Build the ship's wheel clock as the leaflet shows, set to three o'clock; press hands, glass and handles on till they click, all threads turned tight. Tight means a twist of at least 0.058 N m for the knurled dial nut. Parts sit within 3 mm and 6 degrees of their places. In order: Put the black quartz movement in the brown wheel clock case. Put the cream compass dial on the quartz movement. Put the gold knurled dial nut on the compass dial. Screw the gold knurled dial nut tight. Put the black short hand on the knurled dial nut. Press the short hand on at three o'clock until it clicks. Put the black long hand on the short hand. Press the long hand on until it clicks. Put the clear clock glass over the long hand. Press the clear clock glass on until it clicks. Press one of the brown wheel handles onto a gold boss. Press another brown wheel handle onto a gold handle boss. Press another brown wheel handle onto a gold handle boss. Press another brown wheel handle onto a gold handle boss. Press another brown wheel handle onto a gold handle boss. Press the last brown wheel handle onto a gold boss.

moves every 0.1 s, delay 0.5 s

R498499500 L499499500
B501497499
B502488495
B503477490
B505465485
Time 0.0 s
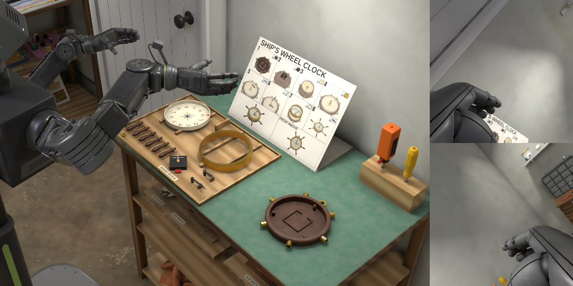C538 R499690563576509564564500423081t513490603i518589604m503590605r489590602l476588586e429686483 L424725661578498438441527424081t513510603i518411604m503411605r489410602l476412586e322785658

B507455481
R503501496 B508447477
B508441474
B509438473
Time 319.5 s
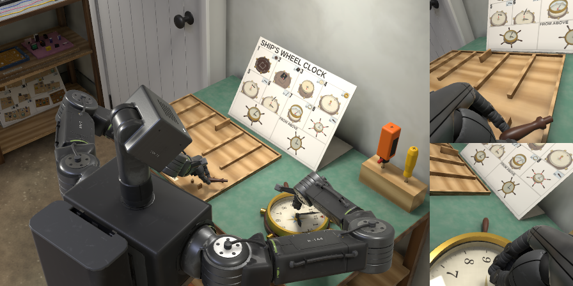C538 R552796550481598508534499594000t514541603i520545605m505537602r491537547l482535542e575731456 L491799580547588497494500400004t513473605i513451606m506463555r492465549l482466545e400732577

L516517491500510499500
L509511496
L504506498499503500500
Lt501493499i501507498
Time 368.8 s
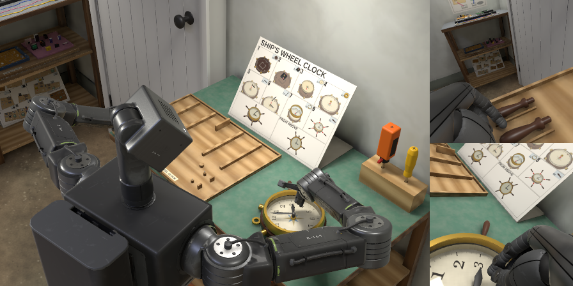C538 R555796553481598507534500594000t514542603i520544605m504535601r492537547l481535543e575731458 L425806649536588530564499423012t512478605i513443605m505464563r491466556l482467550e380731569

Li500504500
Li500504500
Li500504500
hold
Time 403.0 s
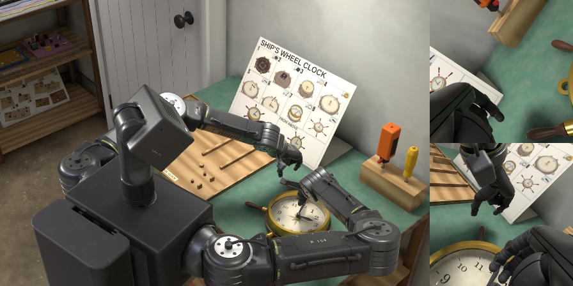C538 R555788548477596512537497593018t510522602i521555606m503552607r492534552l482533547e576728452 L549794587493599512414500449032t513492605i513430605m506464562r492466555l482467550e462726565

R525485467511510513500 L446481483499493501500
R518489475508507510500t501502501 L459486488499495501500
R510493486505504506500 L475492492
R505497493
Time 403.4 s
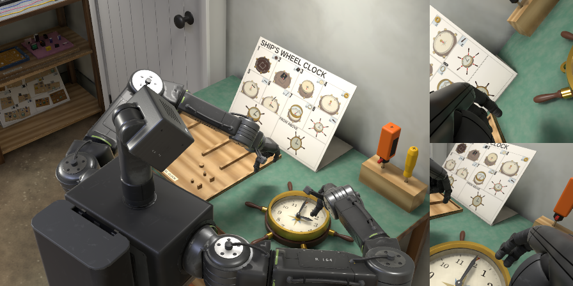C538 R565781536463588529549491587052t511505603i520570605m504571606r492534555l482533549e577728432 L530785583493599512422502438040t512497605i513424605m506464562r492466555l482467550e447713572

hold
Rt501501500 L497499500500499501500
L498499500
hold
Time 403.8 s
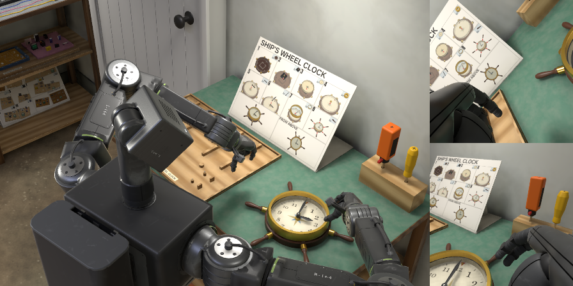C538 R573777526455578543559489580051t512507604i520570605m505571605r492534555l482533550e575728416 L514779577492599511426501432040t512497605i513424605m506464562r492466555l482467550e432707575

hold
hold
hold
R498499501 L499500500
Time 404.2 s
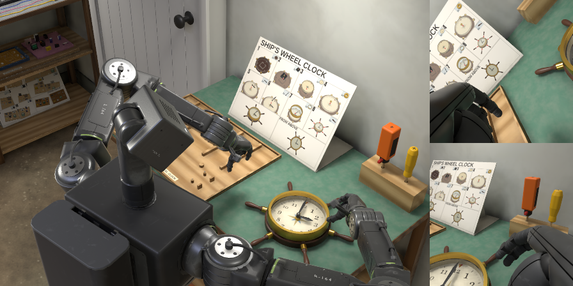C538 R574776525454577545560489579050t512508604i520570605m505571605r492534555l482533550e574728414 L512779577491599510427500432040t512497605i513424605m506464562r492466555l482467550e430706575

R497498501
hold
hold
R498499500 L499499500
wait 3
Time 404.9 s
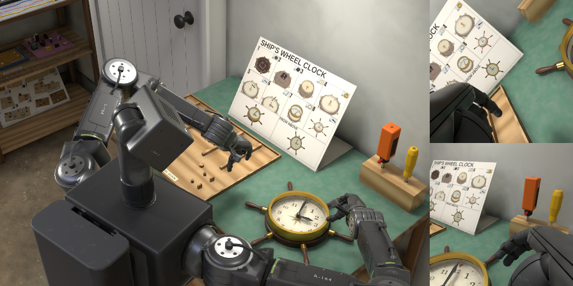C538 R574776525454577545560489579050t513508604i520570605m505571605r492534555l482533550e574728414 L512779577490599510427500431040t512497605i513424605m506464562r492466555l482467550e430706575

hold
hold
hold
hold
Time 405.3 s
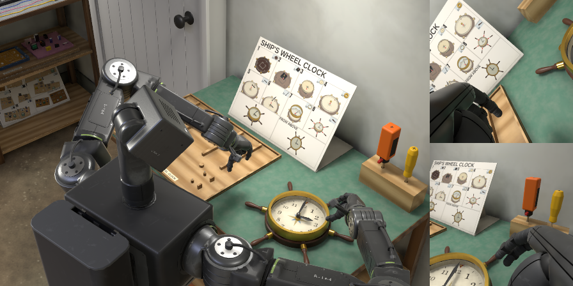C538 R574776525454577545560489579050t513508604i520570605m505571605r492534555l482533550e574728414 L512779577490599510427500431040t512497605i513424605m506464562r492466555l482467550e430706575

hold
hold
hold
hold
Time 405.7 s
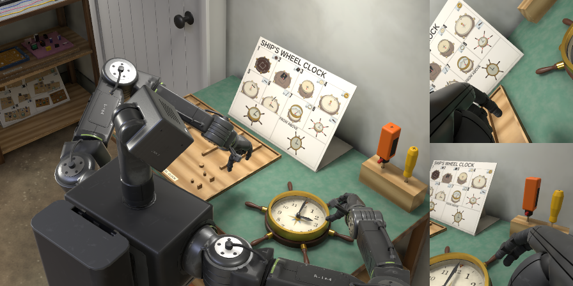C538 R574776525454577545560489579050t513508604i520570605m505571605r492534555l482533550e574728414 L512778577490599510427500431040t512497605i513424605m506464562r492466555l482467550e430706575

done
